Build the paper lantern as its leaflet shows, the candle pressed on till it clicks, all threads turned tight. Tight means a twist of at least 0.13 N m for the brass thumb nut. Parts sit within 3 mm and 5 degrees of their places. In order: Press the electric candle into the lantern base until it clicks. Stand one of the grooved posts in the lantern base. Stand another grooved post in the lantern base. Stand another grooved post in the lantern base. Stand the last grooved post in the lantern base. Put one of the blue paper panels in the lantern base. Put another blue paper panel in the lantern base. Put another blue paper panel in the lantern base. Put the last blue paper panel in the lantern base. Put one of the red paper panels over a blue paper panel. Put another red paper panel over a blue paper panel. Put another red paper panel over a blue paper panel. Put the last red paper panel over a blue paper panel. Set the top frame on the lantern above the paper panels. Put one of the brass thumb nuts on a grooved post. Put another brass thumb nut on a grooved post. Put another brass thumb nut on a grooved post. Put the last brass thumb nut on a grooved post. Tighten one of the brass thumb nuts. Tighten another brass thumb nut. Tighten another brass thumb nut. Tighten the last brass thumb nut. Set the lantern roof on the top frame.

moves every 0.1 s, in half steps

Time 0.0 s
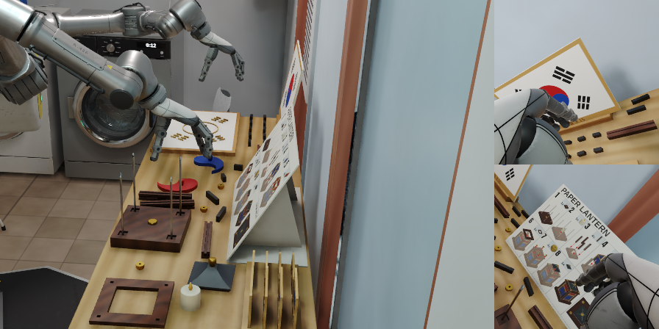C524 R467647598500600500594500533104t509490633i525612635m507613635r489613631e371557566 L487642737500600500406500467104t509510633i525388635m507387635r489387631e411615799

R498500500 L498500502
R498496502 L498496502
R498484502e500484500 L496486500e500486500
R496470500e502468500 L496472500e500470500
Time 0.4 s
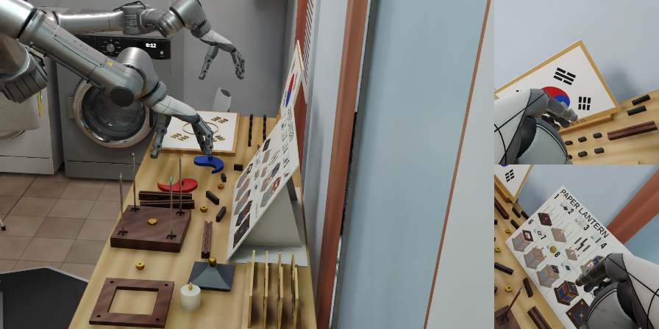C524 R468644598500600500594500533104t509490633i525612635m507613635r489613631e371556566 L487640737500600500406500467104t509510633i525388635m507387635r489387631e411613799

R496458500e500458500 L496458502e500458500
R496450502e498456502 L498450502e500454500
R498450502e498456502 L498452502e500454498
R498456500e500458502 L498456500e500456500
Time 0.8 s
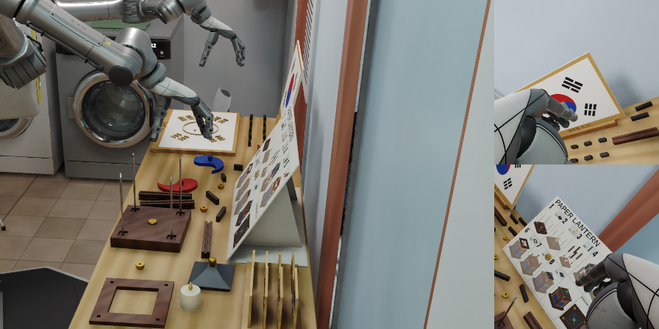C524 R467633598500600500594500533104t509490633i525612635m507613635r489613631e370546566 L487629737500600500406500467104t509510633i525388635m507387635r489387631e411603799

R498462500e502460500 L498462500e500460500
R496462500e502460500 L496460502e500460500
R496458502e500458500 L496458502e500460500
R496458502e502460500 L498460502e500460500
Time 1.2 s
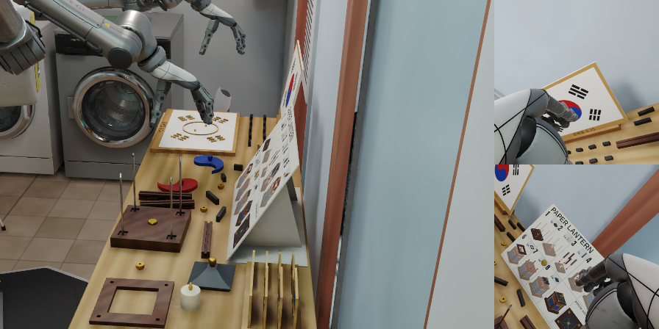C524 R467626598500600500594500533104t509490633i525612635m507613635r489613631e370537566 L487621737500600500406500467104t509510633i525388635m507387635r489387631e411594799

R498460502e502460500 L498462500e500460500
R498464500e502460500 L498462500e500460500
R498468500e504462498 L496466500e500464500
R496478502e506468496 L496478502e500472502
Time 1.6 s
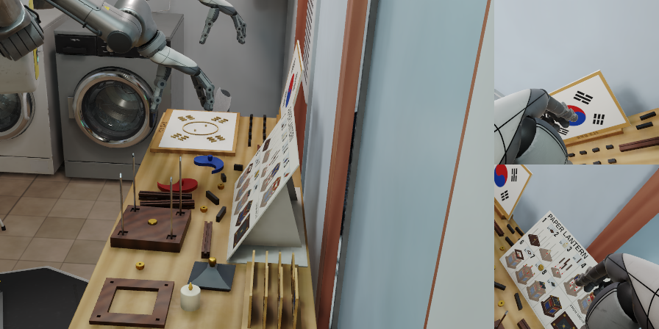C524 R468617598500600500594500533104t509490633i525612635m507613635r489613631e371529566 L487612737500600500406500467104t509510633i525388635m507387635r489387631e411586799

hold
hold
hold
hold
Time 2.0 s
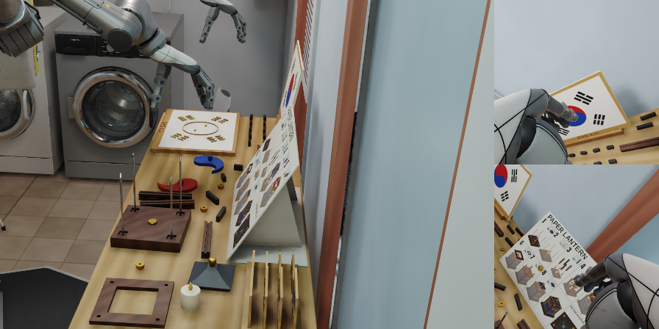C524 R467616598499600500594500533104t509490633i525612635m507613635r489613631e371527566 L487612737500600500406500467104t509510633i525388635m507387635r489387631e411584799

hold
B500499499
B500494495
B500485488
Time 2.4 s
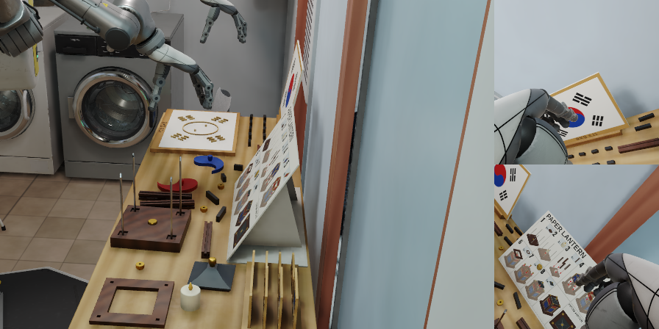C524 R467616596500600500595500532104t509490633i525612635m507613635r489613631e371527565 L488612735500600500405500468104t509510633i525388635m507387635r489387631e412584797

B500476480
B499467473
B499459467
B498452461
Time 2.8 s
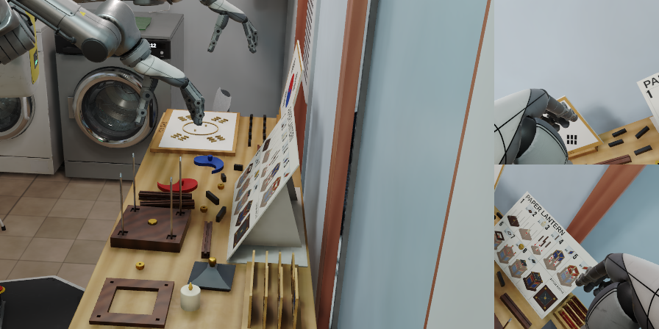C524 R463616572500600500597500525104t509490633i525612635m507613635r489613631e365527548 L495612709500600500403500475104t509510633i525388635m507387635r489387631e424584777

B498447457
B498444454
B498442452
B497443453
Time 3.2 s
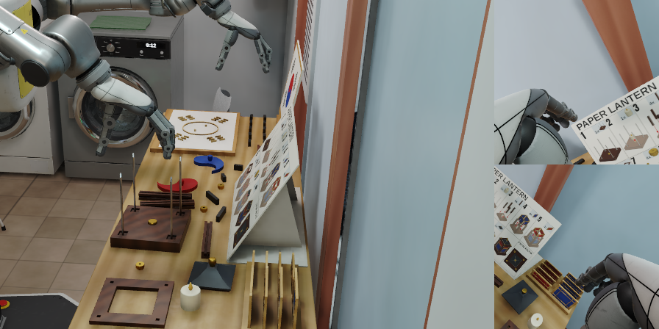C524 R451616525500600500600500509104t509490633i525612635m507613635r489613631e351527520 L503612655500600500400500490104t509510633i525388635m507387635r489387631e442584739

B497445455
B498448458
B499454462
B499461468
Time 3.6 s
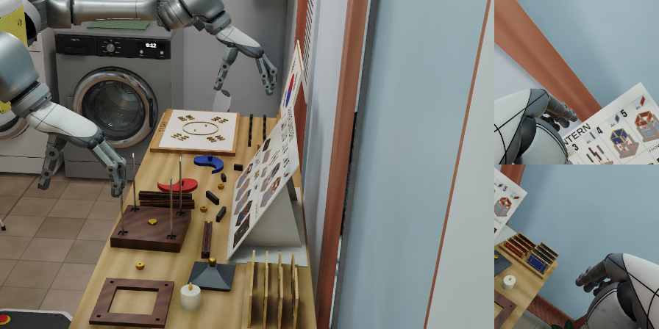C524 R435616489500600501600500497104t509490633i525612635m507613635r489613631e335527497 L503612612500600501400500503104t509510633i525388635m507387635r489387631e454584701

B499469475
B500478482
B500488489
hold
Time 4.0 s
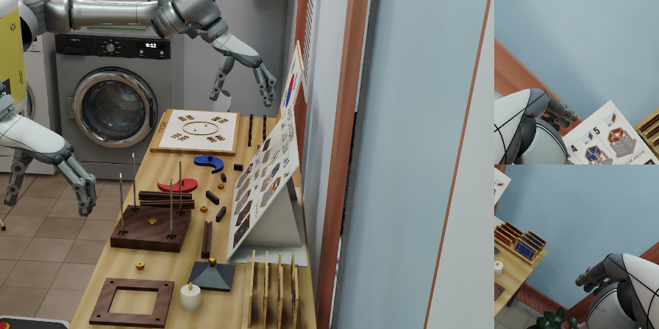C524 R428616477500600501600500492104t509490633i525612635m507613635r489613631e327527487 L502611596500600501400500507104t509510633i525388635m507387635r489387631e458584684

hold
hold
hold
hold
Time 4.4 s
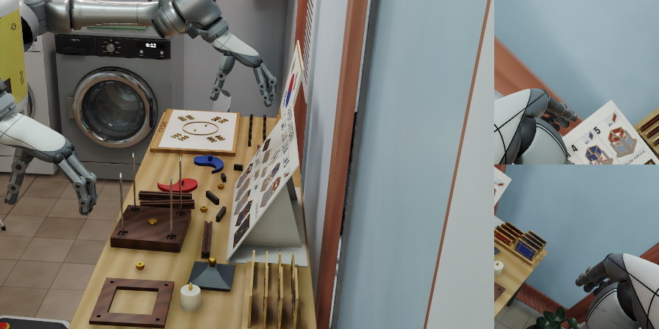C524 R428616477500600500600500492104t509490633i525612635m507613635r489613631e327527487 L502611597500600500400500508104t509510633i525388635m507387635r489387631e458584684

R498500500
hold
hold
hold
hold
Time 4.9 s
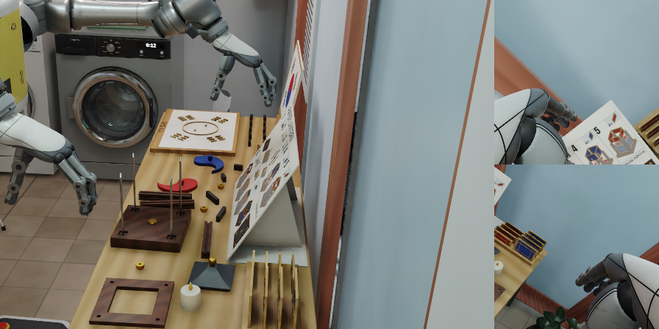C524 R428616477500600500600500492104t509490633i525612635m507613635r489613631e327527487 L502611597500600500400500508104t509510633i525388635m507387635r489387631e458584684

R498484502
R498464502
R496438504
R496420504
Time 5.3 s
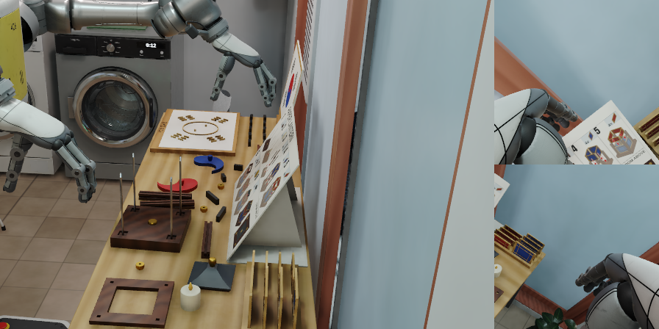C524 R428608477500600500600500492104t509490633i525612635m507613635r489613631e325524490 L502612597500600500400500508104t509510633i525388635m507387635r489387631e458584684

R498408502
R498404502e483484525
R498404502
R498404500
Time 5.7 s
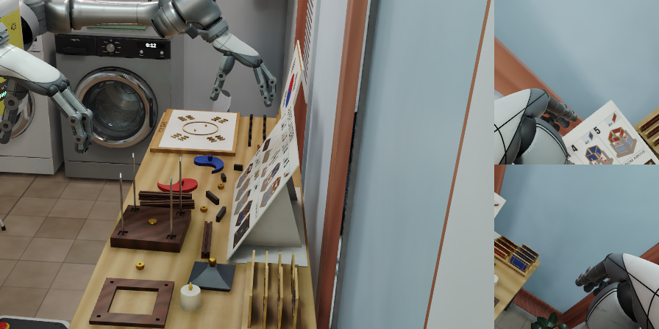C524 R428590477500600500600500492104t509490633i525612635m507613635r489613631e321520496 L502611597500600500400500508104t509510633i525388635m507387635r489387631e458584684

R498408502e497486518
R498412504e496500502
R496432502e498506494
R496458500e500506492
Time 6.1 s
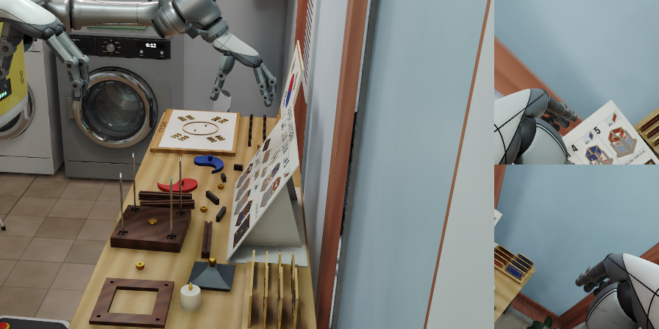C524 R428569477500600500600500492104t509490633i525612635m507613635r489613631e320519498 L502611597500600500400500508104t509510633i525388635m507387635r489387631e458584684

R498480502e502504494
hold
hold
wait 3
R496502504
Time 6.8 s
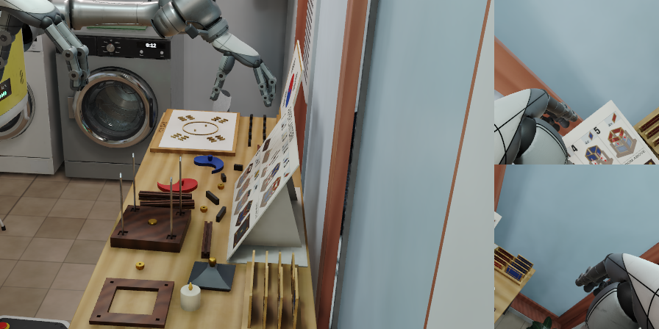C524 R428566477500600500600500492104t509490633i525612635m507613635r489613631e320519497 L502611597500600500400500508104t509510633i525388635m507387635r489387631e458584684

R494502504
hold
hold
R498500502
hold
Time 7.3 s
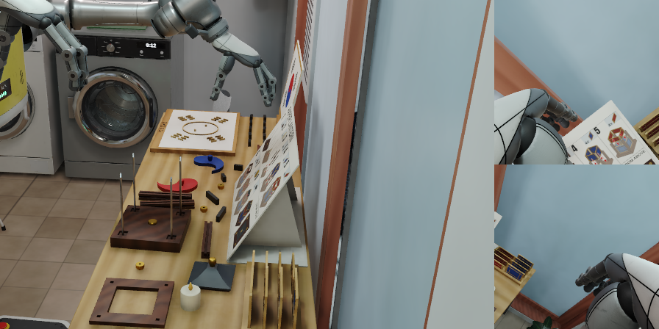C524 R428566477500600500600500492104t509490633i525612635m507613635r489613631e319519497 L502611597500600500400500508104t509510633i525388635m507387635r489387631e458584684

Rr500498500
Rr499479500
Ri501500500r499445485
Rr500437458
Rr501456444
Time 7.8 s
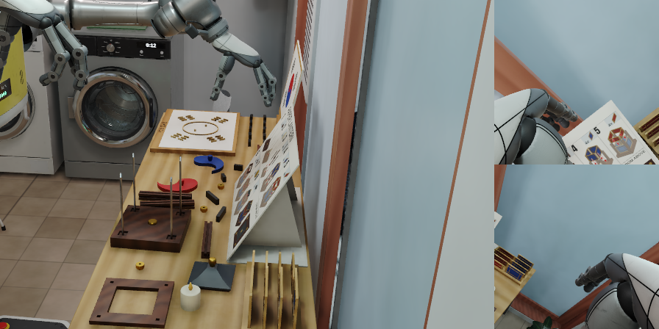C524 R428566477500600500600500492104t509490633i526612635m507613635r488558615e319519497 L502611597500600500400500508104t509510633i525388635m507387635r489387631e458584684

Rr502485457
Rr501498481
Rr501500494
Rr500500498
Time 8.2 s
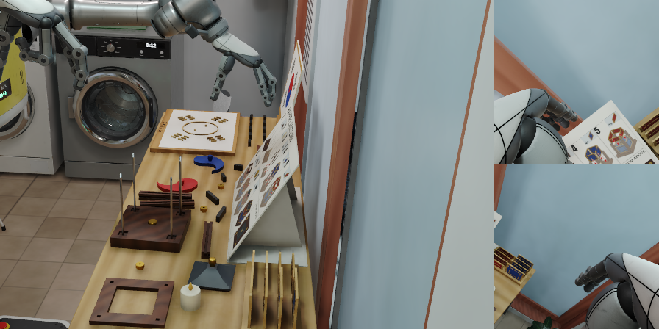C524 R428566477500600500600500492104t509490633i526612635m507613635r489543572e319519497 L502611597500600500400500508104t509510633i525388635m507387635r489387631e458584684

R500504502
R508510506502498498500
R518518507506496496500
R529528511508496494500
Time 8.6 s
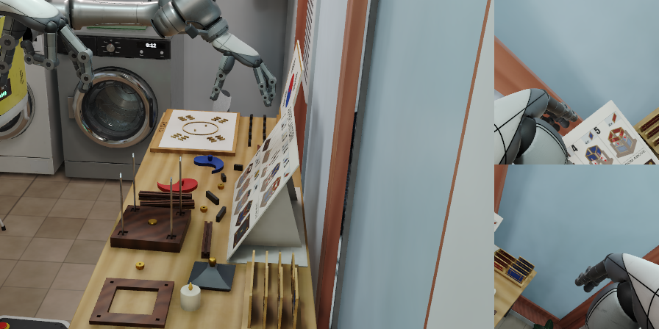C524 R429568478501600502600499493104t509490633i526612635m507613635r489543571e321521495 L502611597500600500400500508104t509510633i525388635m507387635r489387631e458584684

R539540514510494494500
R547548520512492491500
R555558523515492489500
R562566531519492487500
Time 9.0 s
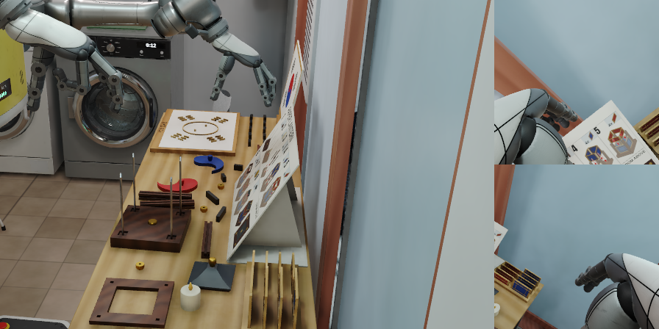C524 R439577481505599511600495498104t509490633i526612635m507613635r489543571e328528486 L502611597500600500400500508104t509510633i525388635m507387635r489387631e458584684

R564572539521494485500e545552446
R568576547523494483500e549560446
R569580555527496483500
R569586563531498482500
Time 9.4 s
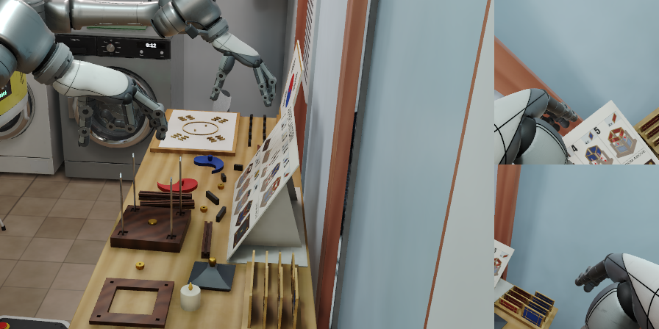C524 R455593491514595528599485502104t509490633i526612635m507613635r489543571e339541473 L502611597500600500400500508104t509510633i525388635m507387635r489387631e458584684

R567588569533500482500
R564588577535504484500
R560586581535508486500
R554584587537510488500
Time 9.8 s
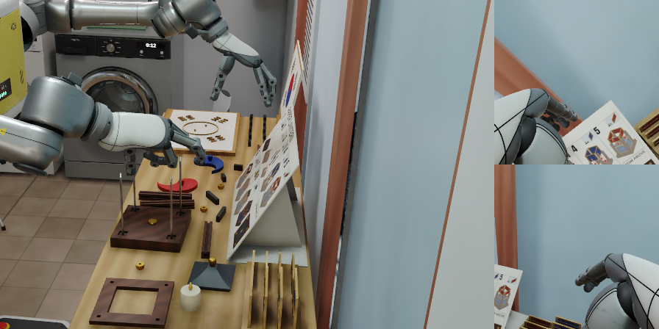C524 R471614510525580554596474493104t509490633i526612635m507613635r489543571e352565463 L502611597500600500400500508104t509510633i525388635m507387635r489387631e458584684

R548580588540514490500
R544576588540518490500
R542566586538522490500
R546548578531528488500
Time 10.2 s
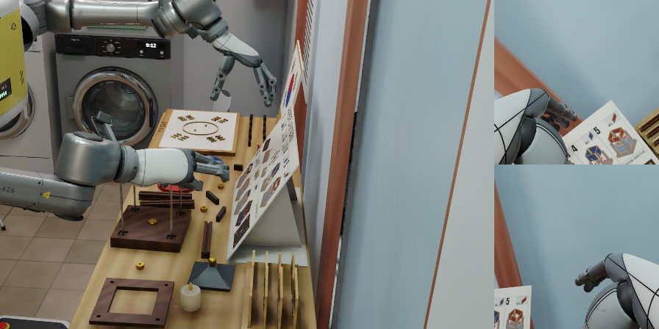C524 R482629529537560571593473474104t509490633i526612635m507613635r489543571e363596461 L502611597500600500400500508104t509510633i525388635m507387635r489387631e458584684

R553528565521536489500e554638531
R556510547510540490500e556622539
R549502530498540494500e556600543
R541496518492538500500e558580545
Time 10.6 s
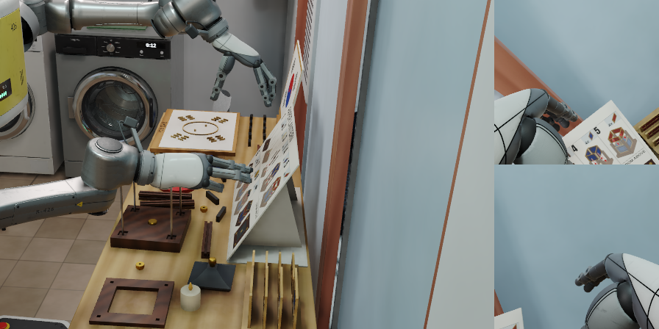C524 R493632538557550565582472450104t509490633i526612635m507613635r489543571e374621469 L502611597500600500400500508104t509510633i525388635m507387635r489387631e458584684

R529502513486536509500e560566547
R519510511483532517500e558554547
R506524510479526525500e556540543
R494542508476518533500e550528538
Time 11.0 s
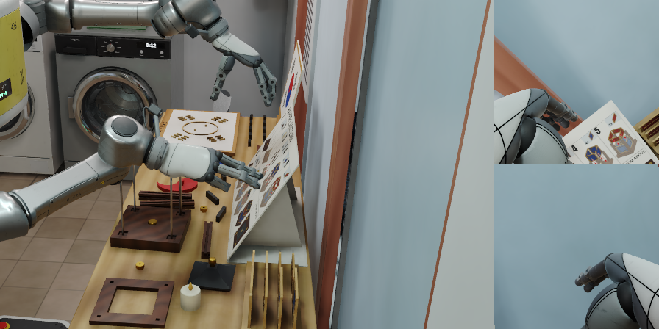C524 R500634540566561544570472434104t509490633i526612635m507613635r489543571e385633479 L502611597500600500400500508104t509510633i525388635m507387635r489387631e458584684

R484560505472512541500e546518532
R474572499468506548500e539504522
R462580492466500552500e531494513
R453582484467496556500e526488507
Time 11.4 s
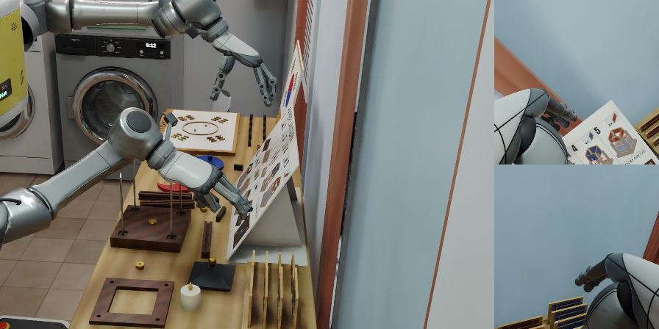C524 R493652539540589522574482435104t509490633i526612635m506613635r489543571e393635484 L502611597500600500400500508104t509510633i525388635m507387635r489387631e458584684

R451574478469494554500
R453562478474492547500
R459544482480492537500
R469530485485494527500
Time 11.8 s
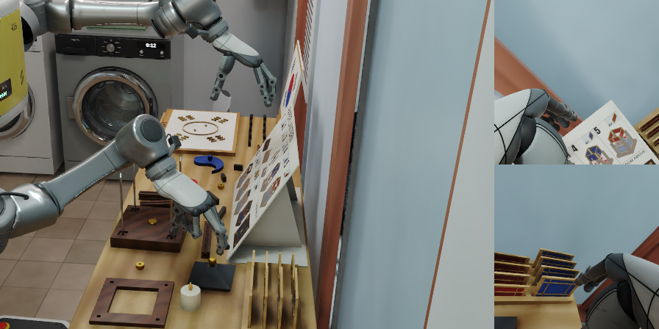C524 R482666533507600504581496442104t509490633i526612635m507613635r489543571e396632484 L502611597500600500400500508104t509510633i525388635m507387635r489387631e458584684

R482516491493498514500
R492506498496500506500
hold
hold
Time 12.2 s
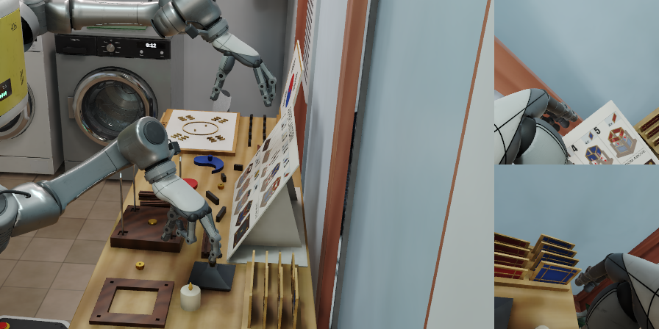C524 R480668532500600500582500443104t509490633i526612635m507613635r489543571e396631484 L502611597500600500400500508104t509510633i525388635m507387635r489387631e458584684

R498518500t500503501i500498501m500499500 L489500521
R498538500t501507501i500495501m500495500 L478500541
R498562502502498500500t502510501i500491501m500492500 L465502568
R498576502t502510500i500492499m500490500 L456504586
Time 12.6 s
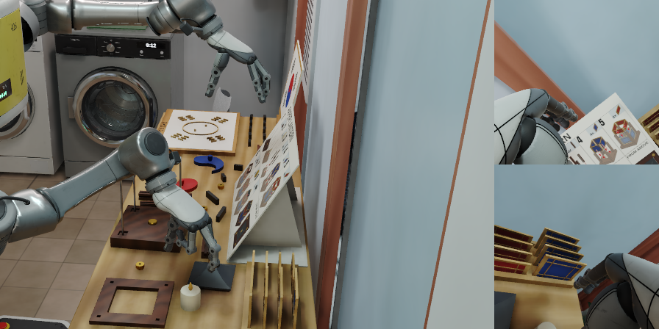C524 R480676532499600500582501443093t510497634i526604637m506608635r489543571e394635485 L498611605500600500400500508104t509510633i525388635m507387635r489387631e456585692

R498568500t502509499i500497498m500489500 L451516597
R498548500t501509500m500489500 L451526597e471516596
R498526502t502509500i500497499m500489500e498506504 L452540592e465520596
Rt502510500i500493500m500489500 L456550588500502502500
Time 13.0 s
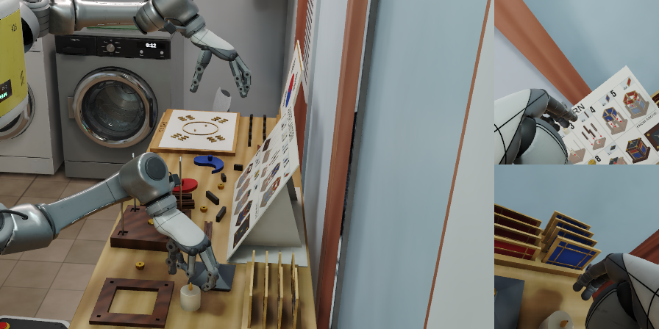C524 R480687532499600501583501444073t512508634i526600635m506594635r489543571e392640486 L487617625501600500400501508104t509510633i525388635m507387635r489387631e449590714

Rt502510500i500490500m500489500 L458556582
Rt501503500i500489500m500495500 L460560576
Rt500503500i500489500m500496500 L469550560502500502500
Rt500502500i500495500 L478534541
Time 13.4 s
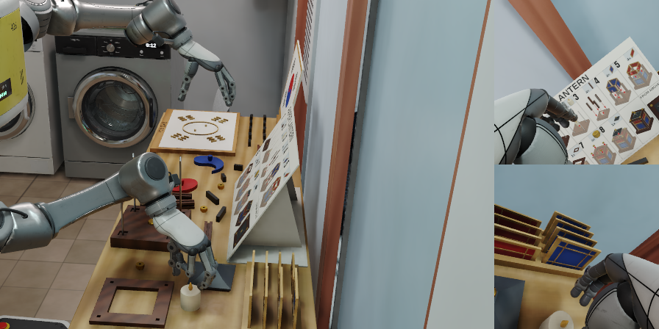C524 R480687532500600501583501444054t513516634i526586635m506585635r489543571e392639486 L479629641501600500400501509104t509510633i525388635m507387635r489387631e439597730

Rt500499500i500500499m500499500 L489518519
Rt500507499i500497499m500495499r500500499
Rt500501500i500498500m500499500r500501500
Rt500503500m500498500r500501500 L498500500
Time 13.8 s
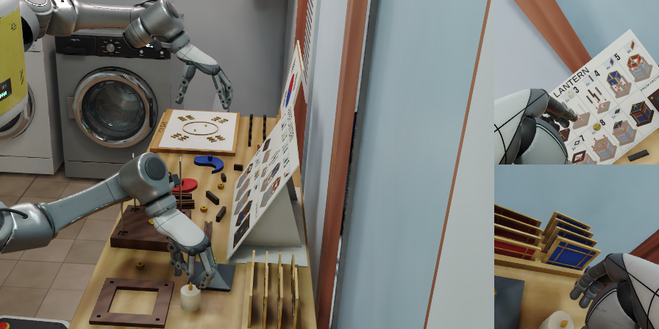C524 R480687532500600501583501444045t514520634i526583635m506581635r489543571e392639486 L478631644500600500400500509104t509510633i525388635m507387635r489387631e437598733

Rt500499501m500502501r500500501
Rt500499500
R500500498
L496502500
hold
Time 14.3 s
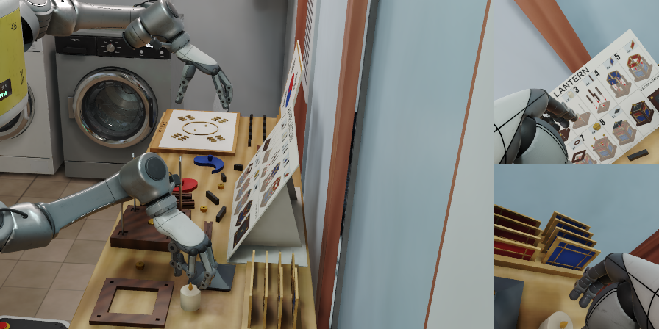C524 R480687531500600501583501444048t513519634i526583635m506583636r489544572e392639486 L477631644500600500400500508104t509510633i525388635m507387635r489387631e437598733

hold
hold
R498512502
R496524502
R496536502
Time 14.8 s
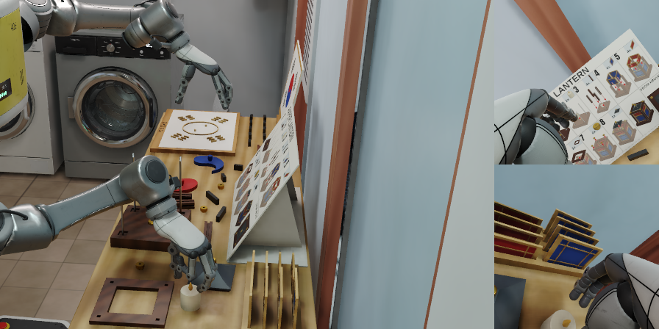C524 R480690532500600501583501444048t513519634i526583635m506583636r489544572e392640487 L477631644500600500400500508104t509510633i525388635m507387635r489387631e437598733

R496542500
R498538500
R498528502
R498516502 L498500502
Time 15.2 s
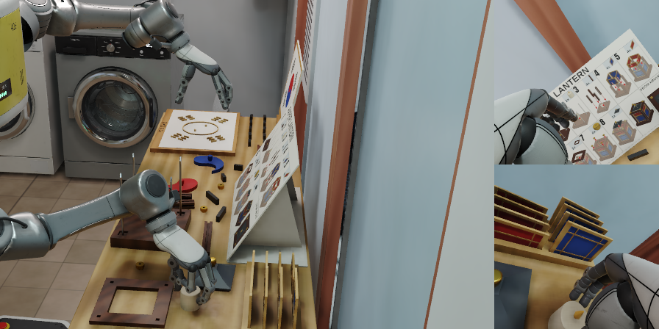C524 R480697532500600501583501444048t513519634i526583635m506583636r489544572e390644488 L477631644500600500400500508104t509510633i525388635m507387635r489387631e437598733

hold
hold
hold
Rt501503500i500497500m500496499
Rt501505500i500495500m500494499
